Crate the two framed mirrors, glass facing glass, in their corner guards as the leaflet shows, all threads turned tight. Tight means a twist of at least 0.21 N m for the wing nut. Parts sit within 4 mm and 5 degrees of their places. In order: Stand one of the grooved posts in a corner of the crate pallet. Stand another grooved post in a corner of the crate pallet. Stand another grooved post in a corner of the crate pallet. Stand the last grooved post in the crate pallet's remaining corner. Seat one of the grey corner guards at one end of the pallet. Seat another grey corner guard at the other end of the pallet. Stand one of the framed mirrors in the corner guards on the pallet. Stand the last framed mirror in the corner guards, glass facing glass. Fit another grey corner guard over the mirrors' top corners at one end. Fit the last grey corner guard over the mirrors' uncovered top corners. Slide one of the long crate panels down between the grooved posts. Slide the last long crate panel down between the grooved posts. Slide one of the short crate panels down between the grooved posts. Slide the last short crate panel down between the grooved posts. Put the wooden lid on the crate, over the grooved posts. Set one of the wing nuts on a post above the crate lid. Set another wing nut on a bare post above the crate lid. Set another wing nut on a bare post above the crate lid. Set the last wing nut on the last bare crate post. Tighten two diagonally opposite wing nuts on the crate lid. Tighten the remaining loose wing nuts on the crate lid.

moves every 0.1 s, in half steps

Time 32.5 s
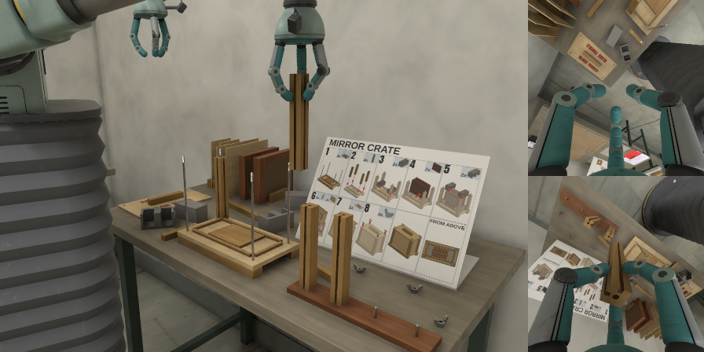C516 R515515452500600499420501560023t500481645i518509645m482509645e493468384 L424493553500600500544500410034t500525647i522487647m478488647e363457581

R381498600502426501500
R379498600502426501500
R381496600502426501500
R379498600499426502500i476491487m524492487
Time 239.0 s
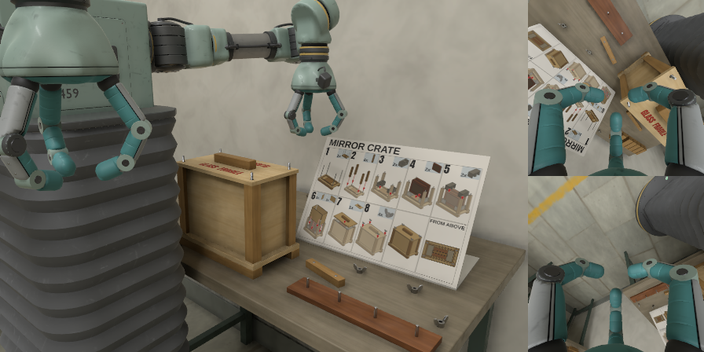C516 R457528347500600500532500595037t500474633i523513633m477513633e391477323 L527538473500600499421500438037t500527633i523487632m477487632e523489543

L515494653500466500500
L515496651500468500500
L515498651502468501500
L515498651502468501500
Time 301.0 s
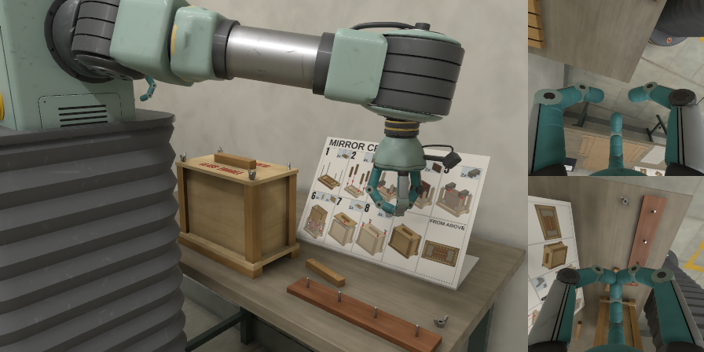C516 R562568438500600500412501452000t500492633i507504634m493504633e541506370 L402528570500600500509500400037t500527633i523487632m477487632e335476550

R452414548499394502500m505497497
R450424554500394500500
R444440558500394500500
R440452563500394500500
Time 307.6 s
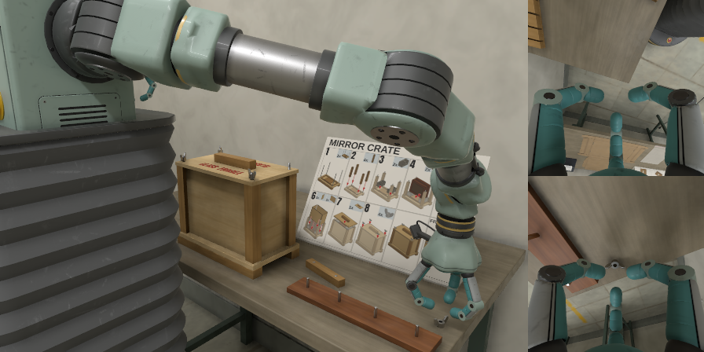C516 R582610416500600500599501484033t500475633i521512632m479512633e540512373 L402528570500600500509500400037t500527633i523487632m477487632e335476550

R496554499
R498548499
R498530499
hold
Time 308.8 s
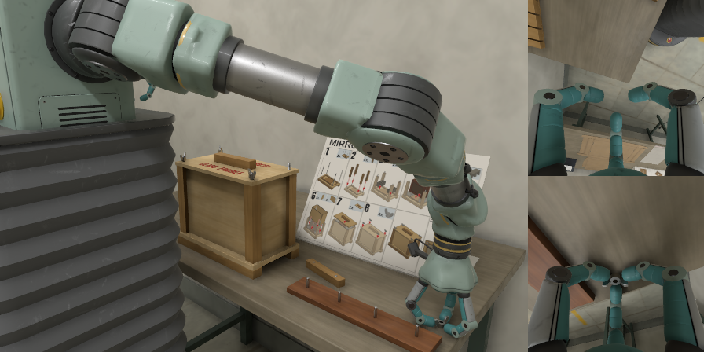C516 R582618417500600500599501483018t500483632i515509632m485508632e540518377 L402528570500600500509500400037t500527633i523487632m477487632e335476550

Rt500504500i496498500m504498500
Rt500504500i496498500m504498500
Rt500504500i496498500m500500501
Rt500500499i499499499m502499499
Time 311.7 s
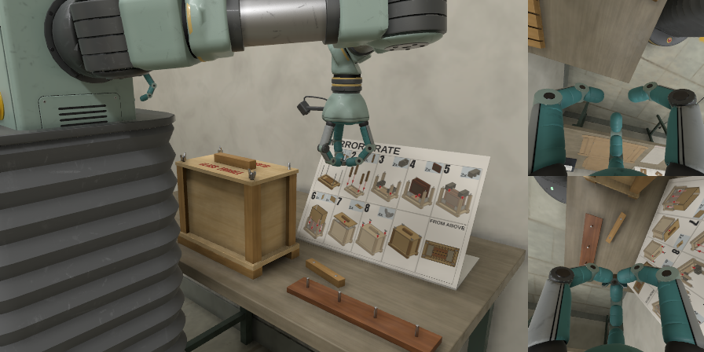C516 R540553463500600500582500558010t500486632i510505631m488507632e545485393 L402528570500600500509500400037t500527633i523487632m477487632e335476550

R390498615499464502500
R397498608502466501500
R405500599502468501500
R433510569502476501500
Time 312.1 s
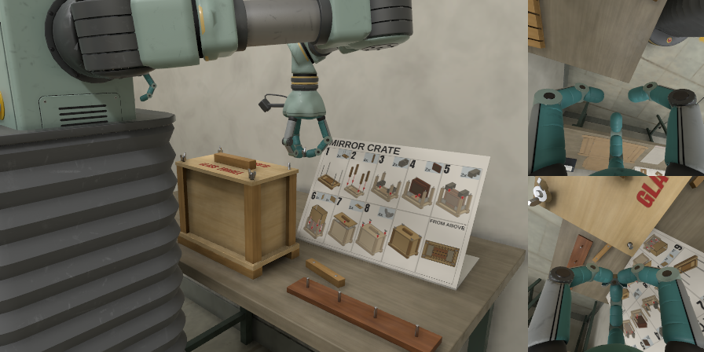C516 R521553483500600499568501574010t500486632i510505631m488507632e542484416 L402528570500600500509500400037t500527633i523487632m477487632e335476550

R462522537
R488522510
hold
hold
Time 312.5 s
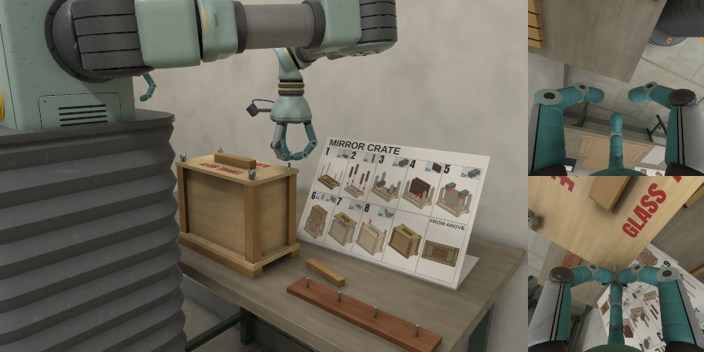C516 R516556488499600499563501577010t500486632i510505631m488507632e540486423 L402528570500600500509500400037t500527633i523487632m477487632e335476550

Rm504495496
hold
hold
R496500499498500499500
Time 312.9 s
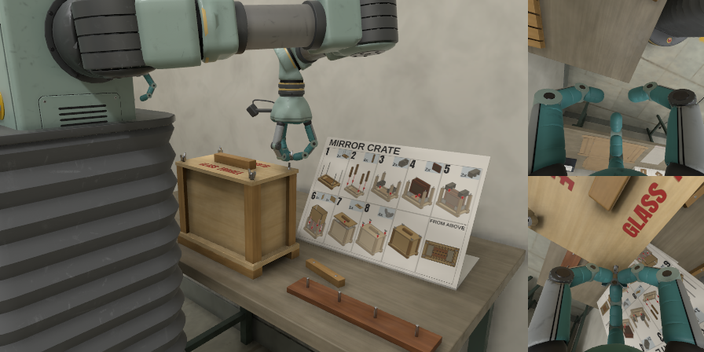C516 R516556488499600500563501577010t500486632i510505631m488507632e540486423 L402528570500600500509500400037t500527633i523487632m477487632e335477550

R494506500496500499500
R494508500
R496510499496500499500
R499512497
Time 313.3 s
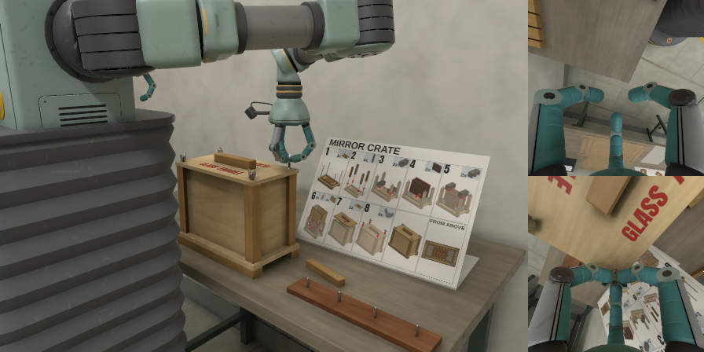C516 R516558489500600498563502577010t500486632i510505631m488507632e540487425 L402528570500600500509500400037t500527633i523487632m477487632e335477550

R499512497
R499512497
R499510497
R500510496
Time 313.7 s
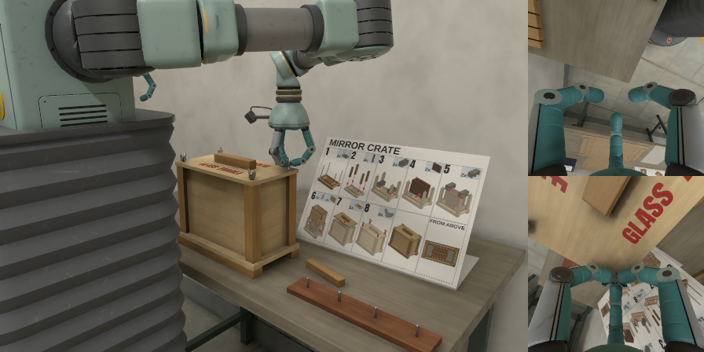C516 R515560489500600497563502577010t500486632i510506631m488507632e539488425 L402528570500600500509500400037t500527633i523487632m477487632e335477550

Ri499500500
hold
R499498497
hold
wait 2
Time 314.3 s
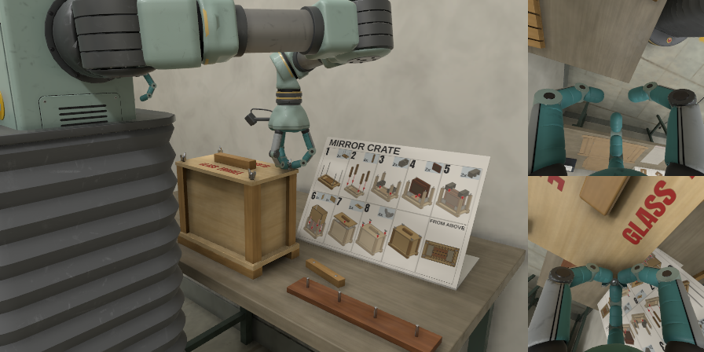C516 R516561489500600497563502577010t500486632i510506631m488507632e539489425 L402528570500600500509500400037t500527633i523487632m477487632e335477550

R501498496502526501500
R501500496502558501500
R501500496502596501500
R501500496500620500500
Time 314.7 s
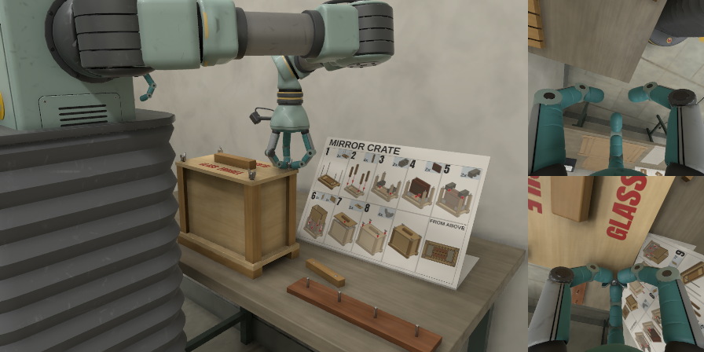C516 R516561489499600498588502548010t500486632i510505631m488507632e540491424 L402528570500600500509500400037t500527633i523487632m477487632e335477550

R501500496500634500500
R502500494500638500500
R502500494500640500500
R502500494500640500500
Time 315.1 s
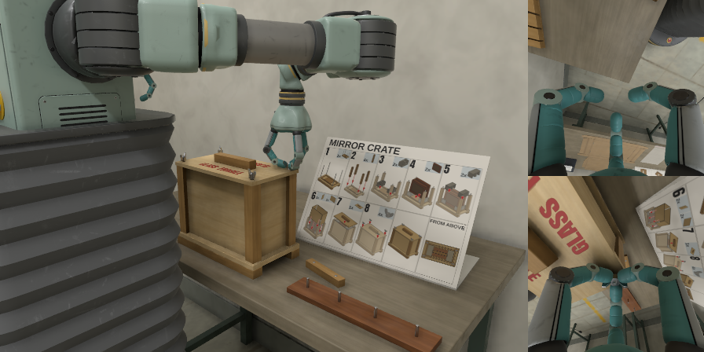C516 R516561489497600499594502467010t500486632i511505631m488507632e540496423 L402528570500600500509500400037t500527633i523487632m477487632e335477550

R502500494500640500500e499544491
R500500494500640500500
R500498494500640500500
R500500494500640500500
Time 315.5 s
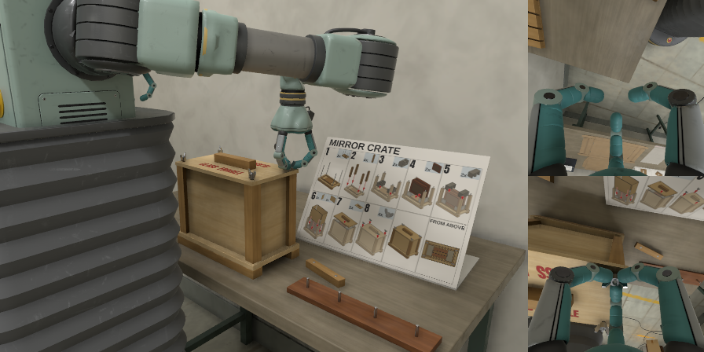C516 R516561488497600501537502407010t500486632i511505632m488507632e540503421 L402528570500600500509500400037t500527633i523487632m477487632e335476550

R500498496500640500500
R498498495500640500500
R498500495500640500500e492542505
R498500495500640500500
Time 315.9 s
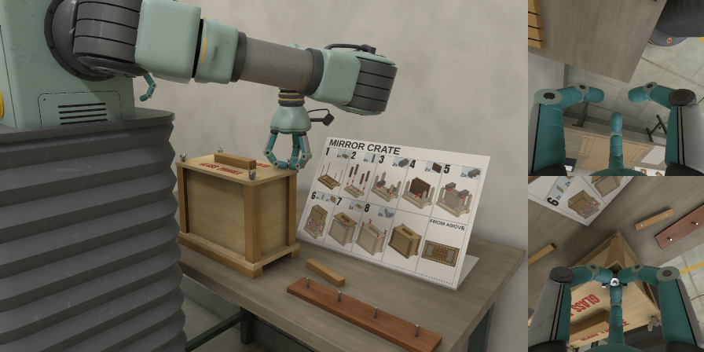C516 R516561488499600503454502411010t500486632i511505632m488507632e540509420 L402528570500600500509500400037t500527633i523487632m477487632e335476550

R498500495500640500500
R497498497500638500500
R497498497500636500500e484540513
R497498497500634500500e486530514
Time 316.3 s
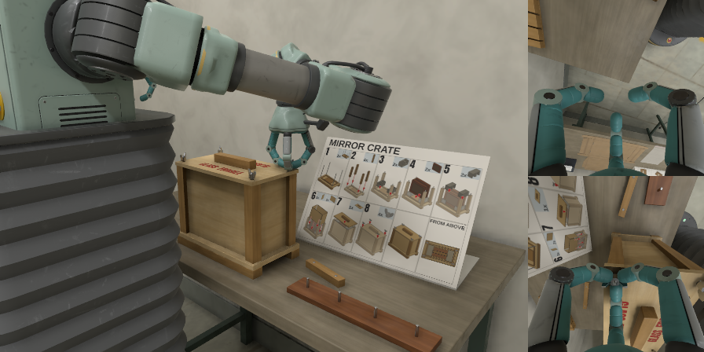C516 R516561488501600502403502475010t500486632i511505632m488507632e538516421 L402528570500600500509500400037t500527633i523487632m477487632e335477550

R497500497500634500500e491514512
R499500497500634500500e498494510
R498498499500634500500e500488511
R498498499500632500500e500488511
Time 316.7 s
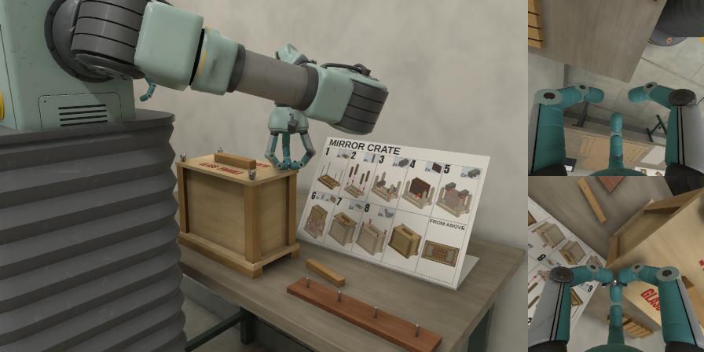C516 R516561488503600501416502554010t500486632i511505631m488507632e537517422 L402528570500600500509500400037t500527633i523487632m477487632e335476550

R498498499499632502500e498492510
R501498498500632500500
R501498498500636500500
R501500498500638500500
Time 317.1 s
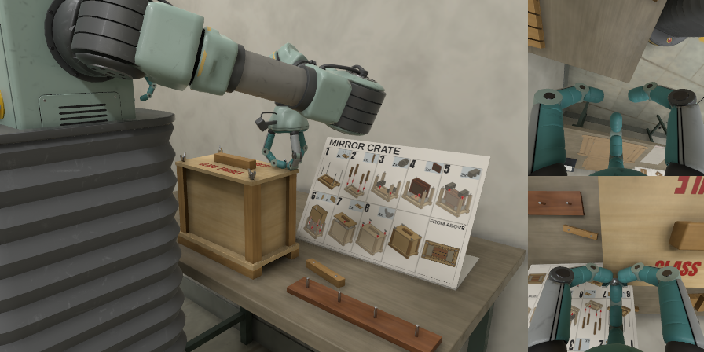C516 R516561488502600498481502598010t500486632i511505632m488507632e536517424 L402528570500600500509500400037t500527633i523487632m477487632e335476550

R501500498502610501500
R499498497502564501500
hold
hold
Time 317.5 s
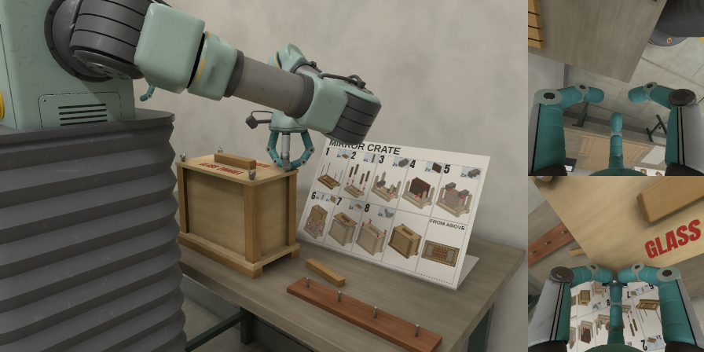C516 R516561489501600498520502598010t500486632i511505632m488507632e535521424 L402528570500600500509500400037t500527633i523487632m477487632e335476550

Rt500503498i499502500m503496498
Rt500502499m502497499
Rt500501499i500501500m501498499
Rt500499500i500499500m500500499
Rt500498500i502500500m499500499
Rt500497500i503501500m498501500
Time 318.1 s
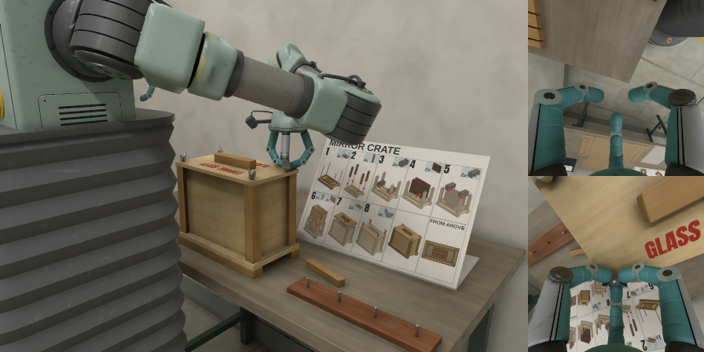C516 R515561489501600498520501598012t500485632i511505632m487508632e535521424 L402528570500600500509500400037t500527633i523487632m477487632e335476550

Rt500496500i504503500m497501500
Rt500491500i508506500m492504500
Rt500490501i509506501m491505501
Ri508505501
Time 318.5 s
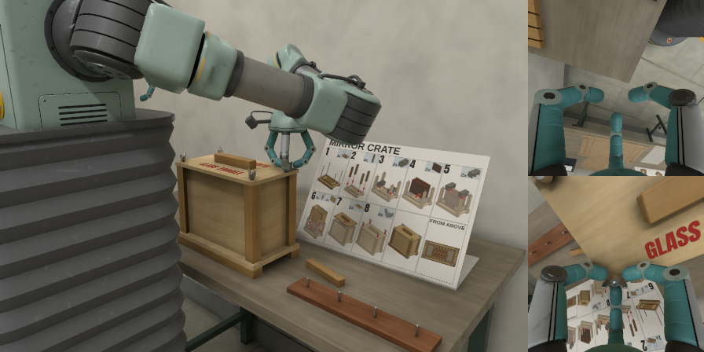C516 R515561488501600498520502598028t500477632i518510632m481511632e535521424 L402528570500600500509500400037t500527633i523487632m477487632e335476550

hold
Rt500499500i502502500
hold
hold
R501498496500498500500 L504500489500490500500
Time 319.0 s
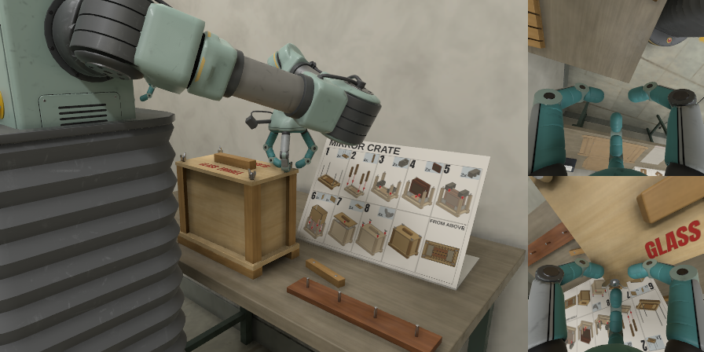C516 R515561488501600498520502598037t500474633i523513632m477513633e535521424 L402528570500600500509500400037t500527633i523487632m477487632e335476550

R501498496500496500500 L512502481500476500500
R501498498500494500500e503488503 L524508464500452500500
R499498497500494500500e505484504 L536514451500430500500
R499498497500494500500 L545520438500410500500
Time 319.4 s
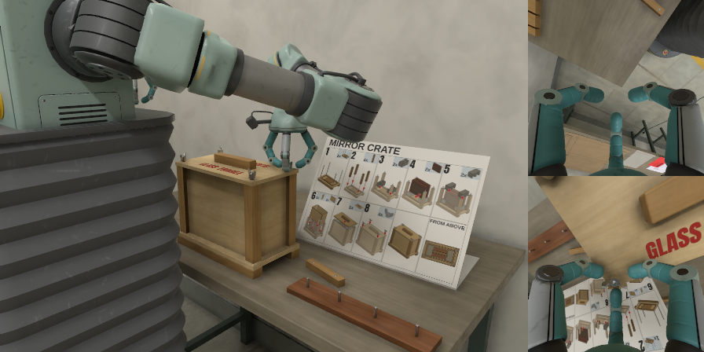C516 R516561489501600498517502599037t500474633i523513632m477513633e535520424 L406530565500600500533500406037t500527633i523487632m477487632e337477551

R500498496500494500500 L552522432502400501500
R500498496500492500500 L554524426502392501500
R500496496500484500500 L554524424501390498500
R499498497500474500500 L554526424501388498500
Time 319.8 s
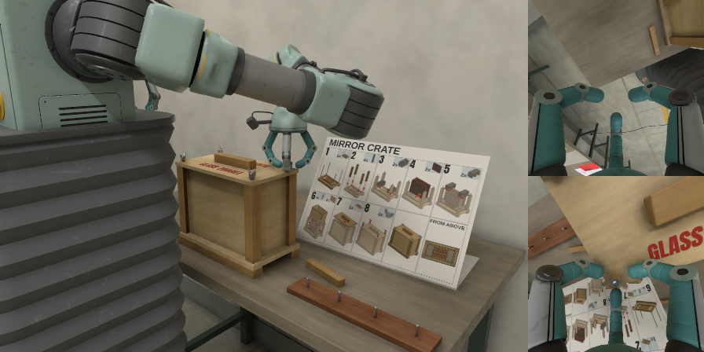C516 R516562488501600498512502599037t500474633i523513632m477513633e536519424 L415535553499600500582501443037t500527633i523487632m477487632e345479554

R501496498500452500500 L554524424501386498500
R501498498499430502500e509470499 L554526424500386500500
R501498496499406502500 L557526423500384500500
R501496496499388504500 L557526423500384500500
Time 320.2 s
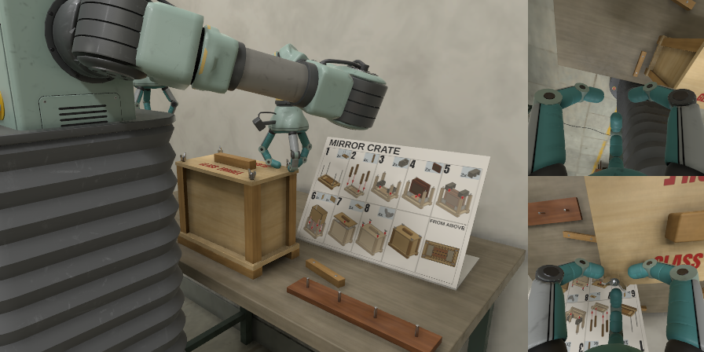C516 R516562489501600498474502596037t500474633i523513632m477513633e537514424 L425540540499600500600501508037t500527633i523487632m477487632e357482558

R500496496499376504500 L558526421501382498500
R499496497499370504500 L558526419501380498500
R499496497501366503500 L559528418501378498500
R499496497501362503500 L561528418500376500500
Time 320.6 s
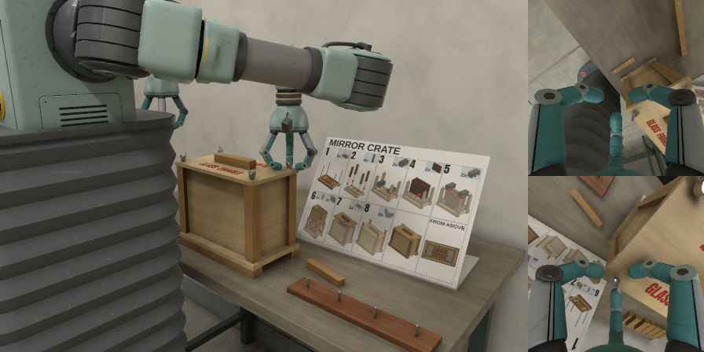C516 R516561488501600498413502550037t500474633i523513632m477513633e539507423 L435545527499600500569500572037t500527633i523487632m477487632e374489561

R501496498499360502500 L562530416500374500500
R501498498499358502500 L562530416500374500500
R499496497499358502500 L554536426501388498500
R499496497499358502500 L538548444501414498500
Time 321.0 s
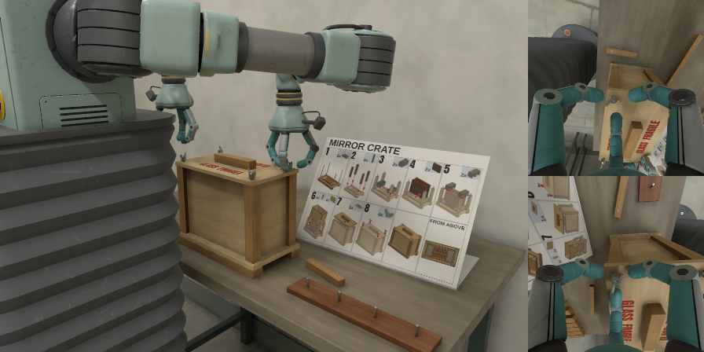C516 R516561489501600499406500466037t500474633i523513632m477513633e540500423 L446551513499600500501500600037t500527633i523487632m477487632e395500558

R499496497499358502500 L522554464501446498500
R498496499499358502500 L509550482
R496496499499358502500 L500536494500490500500
R496496499499358502500
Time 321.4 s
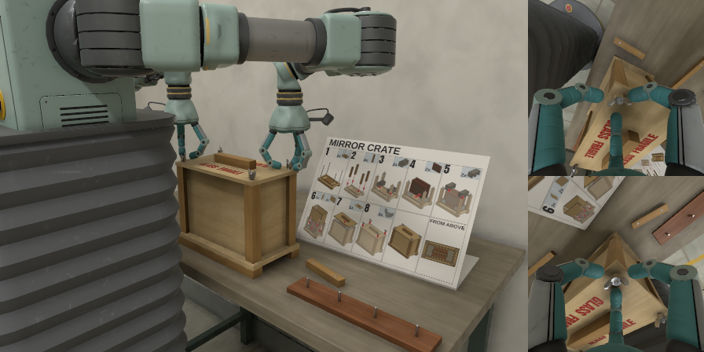C516 R516561488501600499465499406037t500474633i523513632m477513633e540493424 L449560508499600500477500597037t500527633i523487632m477487632e399509556

R499496497499358502500 L498506499
R499496497499358502500
R501496498499358502500
R499496497501358503500
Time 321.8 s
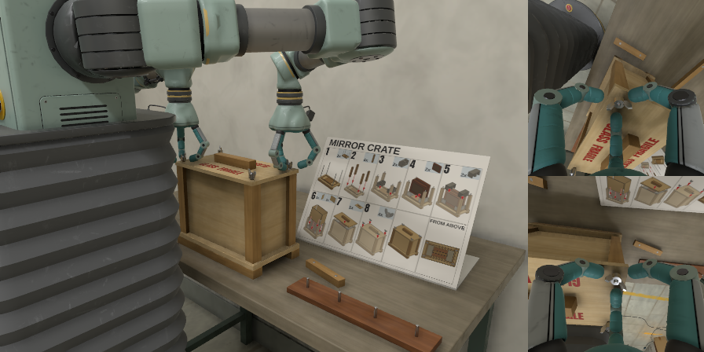C516 R516561488500600499549499413037t500474633i523513632m477513633e540488424 L449561508499600500477500597037t500527633i523487632m477487632e399509556

R499498497502358501500
R498496499502358501500
R498496499500358500500
R498496499500356500500
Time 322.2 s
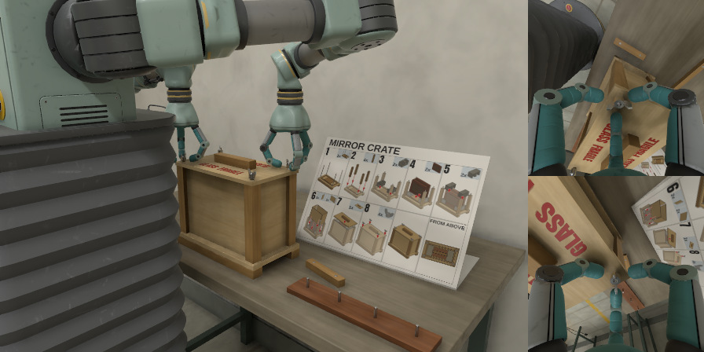C516 R516561488500600500598500481037t500474633i523513632m477513633e539483425 L449561508499600500477500597037t500527633i523487632m477487632e399509556

R499498497500356500500
R499498497500358500500
R499496497500358500500
R499496497500358500500
